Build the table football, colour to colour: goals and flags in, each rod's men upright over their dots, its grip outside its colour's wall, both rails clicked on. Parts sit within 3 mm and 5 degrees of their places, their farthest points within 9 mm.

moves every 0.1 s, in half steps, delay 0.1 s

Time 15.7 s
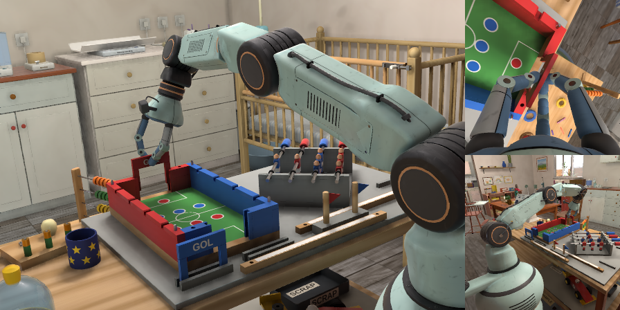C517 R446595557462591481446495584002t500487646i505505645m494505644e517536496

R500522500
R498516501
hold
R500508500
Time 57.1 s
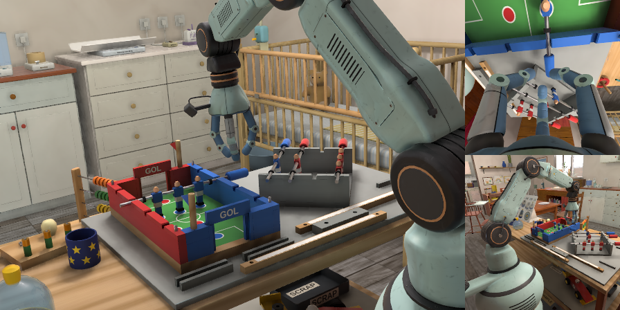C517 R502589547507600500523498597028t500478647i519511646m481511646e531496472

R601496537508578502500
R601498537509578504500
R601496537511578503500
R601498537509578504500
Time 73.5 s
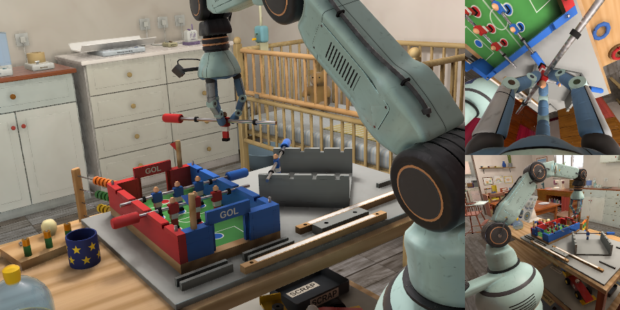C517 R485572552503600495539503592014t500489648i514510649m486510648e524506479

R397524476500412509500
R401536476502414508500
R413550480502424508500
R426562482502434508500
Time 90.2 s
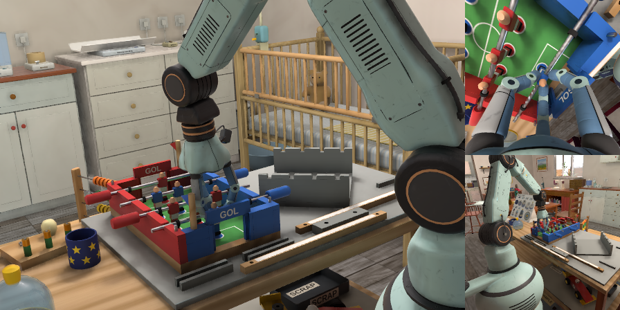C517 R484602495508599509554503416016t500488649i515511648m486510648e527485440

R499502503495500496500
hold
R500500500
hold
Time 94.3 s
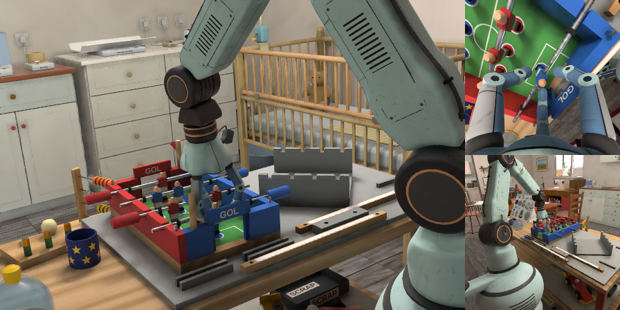C517 R485602494507599511553506415041t500472646i525514647m475515647e528485439

Ri495497500m504497500
Rt500505500i495497500m505497500
Ri495497500m505498500
Rt500505500i495497500m505498500
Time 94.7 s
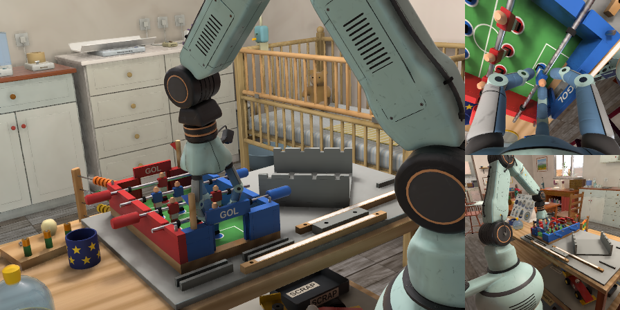C517 R485602494507599511553506415030t500477646i519511647m480511647e528485439

Rt500505500i495497500m505497500
Rt500505500i495497500m505497500
Rt500505500i495497499m505497499
Rt500502500i499499499m500500499
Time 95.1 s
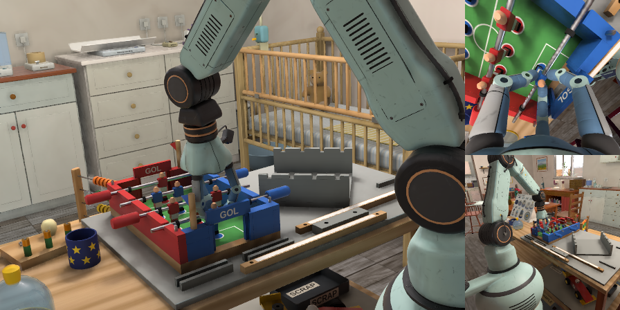C517 R485602494507599511553506415018t500483647i514508647m485509647e528485439

Rt500503499i494497497m505497498
Rt500502498m505497497
hold
Ri495497498m504497498
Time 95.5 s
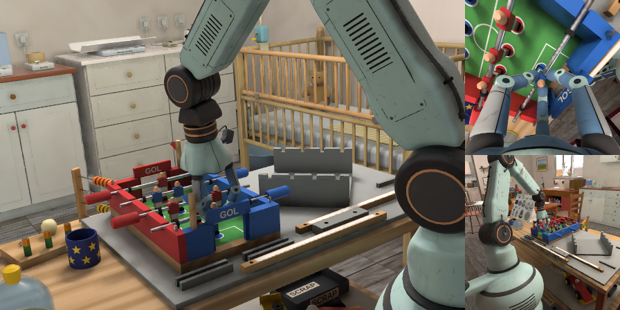C517 R485602494507599511553506415016t500484647i513508647m486509647e528485439

hold
hold
R499500503493500495500
R499498503486500492500
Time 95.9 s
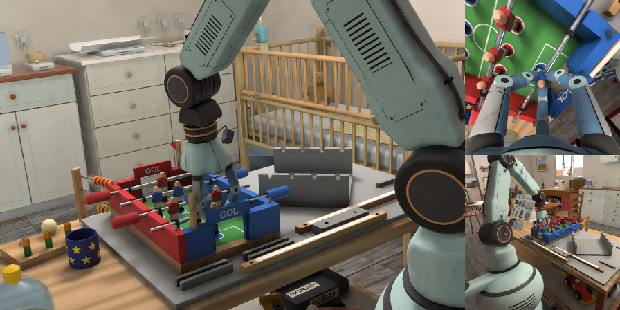C517 R485602494507599511553506415016t500484646i513508647m486509647e528485439

R499500503483500491500
R499500503486500492500
R499500503491500496500t500503499i497497498m503497499
R501500502496500498500
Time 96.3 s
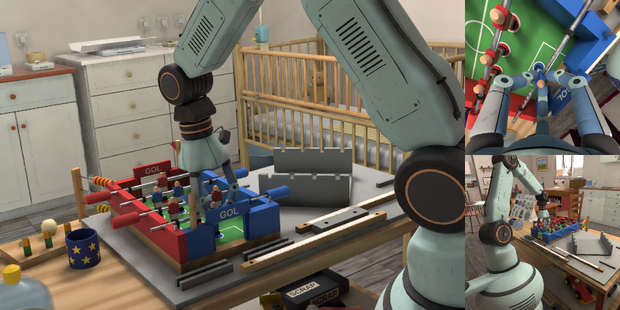C517 R485602494513599500553493416015t500484646i513508647m487509646e524488444

hold
hold
hold
R501500502497500499500
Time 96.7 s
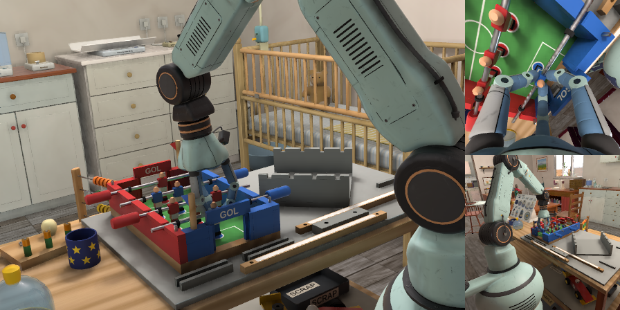C517 R485602494514599499553491416015t500484646i513508647m487508647e524488444

R499500503496500498500m502496499
R499500503496500498500
hold
hold
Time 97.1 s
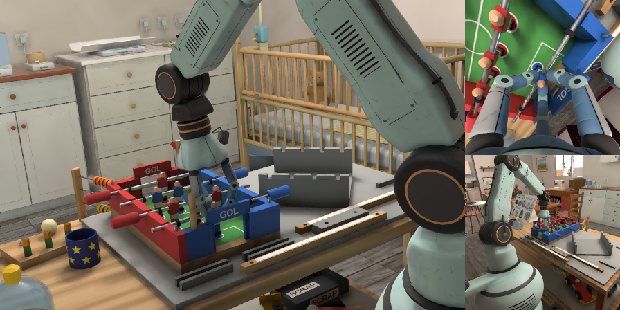C517 R485602495515599496553489416015t500484646i513508647m487509647e523488445

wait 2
Rt500502499i498498499m501498499
Rt500499500i499500500m500499500
Rt500498500i502501500m498501500
Rt500496500i504502500m496502500
Rt500490500i511506499m490505499
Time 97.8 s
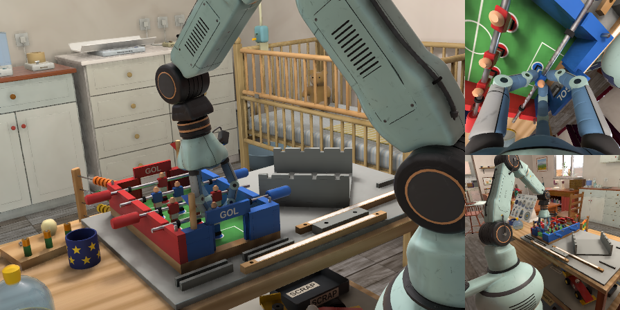C517 R485602495515599497553489416018t500483646i514509647m486510647e523488445

Rt500490500i511506499m488506499
Ri508504500m492504500
Rm497501500
Ri501500500
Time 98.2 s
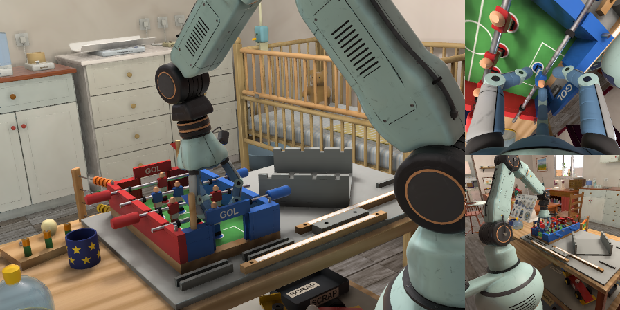C517 R485602495515599497553489416040t500472646i524514646m475514647e523488445

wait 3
R500484500t500501499i498499499m503499499
R503464501502502499500t500503500i496498499m504498499
R515444506504516500500t500501500i498499500m502499500
R530432513504532500500t500502500i498499500m502498500
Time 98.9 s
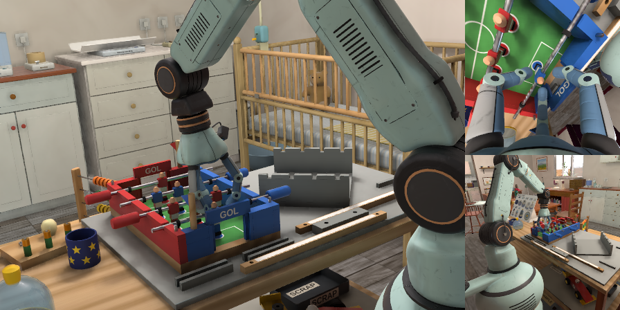C517 R486597495516599497551490415036t500474646i522513646m478513646e527486443

R551442522507556501500t500499501i501501501m499500501
R565460530512576500500t500502499i497499499m503498499
R573474532514586501500t500500501i501500500m499501500
R576482533513588499500
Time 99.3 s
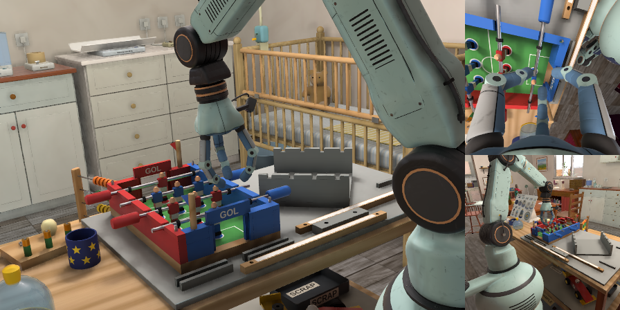C517 R497586500513599497507496400033t500475646i521513646m479512646e535481440

R575490531512588500500t500499501
R576494533510588501500
R578498532510588501500
R575500531510588501500
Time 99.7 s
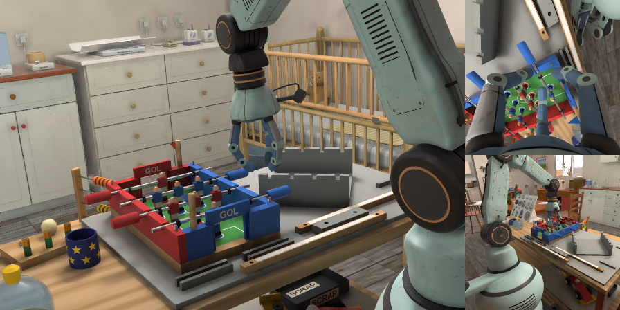C517 R514583508509600497443503418036t500474647i522513646m478513646e541479440

R573504532509588500500i500500501
R576508533509588500500
R573512532507586501500
R573514532508588502500
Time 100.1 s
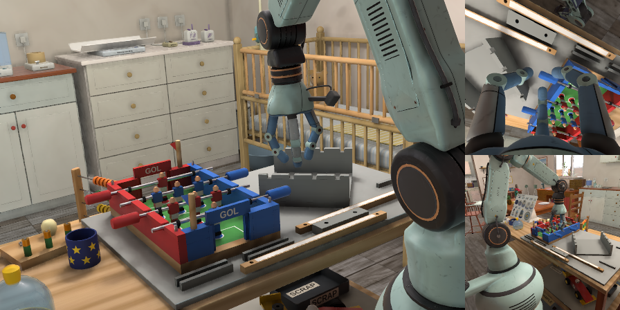C517 R528584514507600498407505463036t500474647i523513647m478513646e544479442

R575520531505588502500
R576526533505588502500
R574534534505588502500
R571540531505584502500
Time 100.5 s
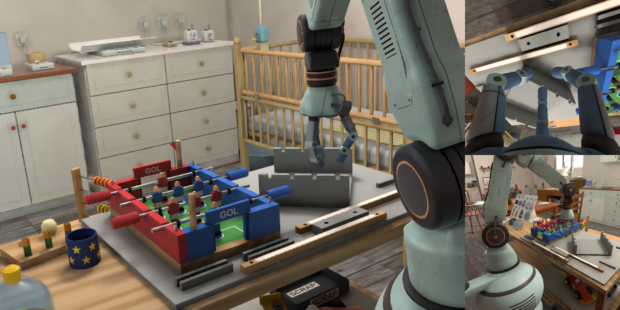C517 R545589522503600499404503529036t500474647i523513647m478513646e548479449

R563550526503574501500
R554558522501562502500
R537560516501544502500
R521556509502526499500
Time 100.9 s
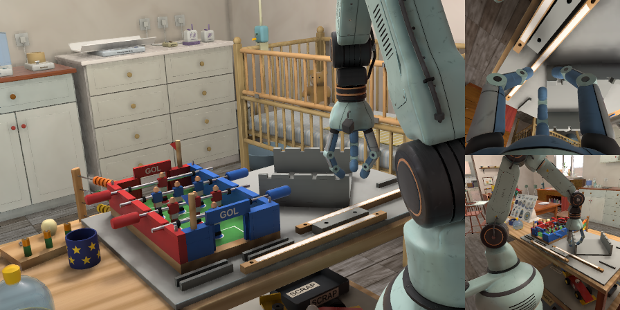C517 R559599528500600499435501576036t500474647i523513647m478513646e553482461

R508544502502512499500
R500530500
R500514500
hold
